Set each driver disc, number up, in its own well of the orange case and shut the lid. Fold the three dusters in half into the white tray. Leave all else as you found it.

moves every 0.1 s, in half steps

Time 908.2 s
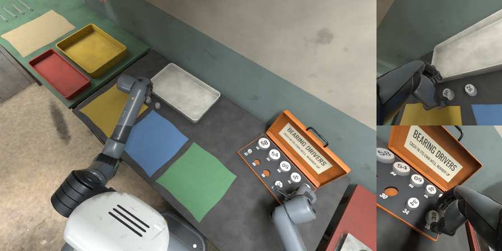C562 R608730289500600501583500556043t516517623i526576625m506576624r487540567e580671185 L445730421500600500475500403045t517484624i526422625m506422625r487460567e417706315

R508444503 L500502500500474500500t500497500i500501500m500502500
R514444505 L502502501500474500500t500499500i500501500
R519446508 L502502501500472500500t500501500m500501500r500500501
R521448508 L501504498500472500500t500499500m500501500
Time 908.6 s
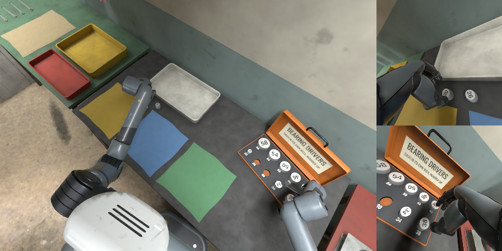C562 R611717290500600501583500556043t516517623i526576625m506576624r487540567e583666185 L446731421500600500496500400043t517483624i526423625m506424625r487460567e421707314

R523448509e513470509 L498504499500474500500t500501500i500501500
R525448510498500499500 L500504500500474500500t500499500m500501500
R525448510 L500506500500474500500t500497500i500501500m500501500r500500499
R525448510 L500506500500472500500t500499500
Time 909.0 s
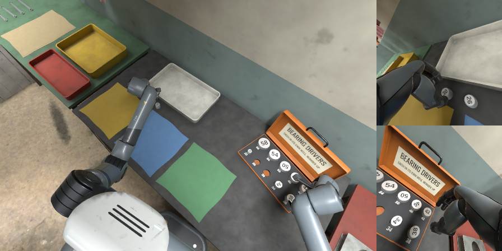C562 R616706292500600500583500556043t516517623i526576625m506576624r487540567e585660187 L445732421501600500516500401041t517481624i526424625m506425625r487460567e425708314

R526448509 L503508500500476500500t500497500i500502500m500502500
R524448508 L503512500500480500500t500501500i500501500m500501500
R523448509 L500520500500488500500t500499500i500501500r500500501
R523450509 L500528500t500501500
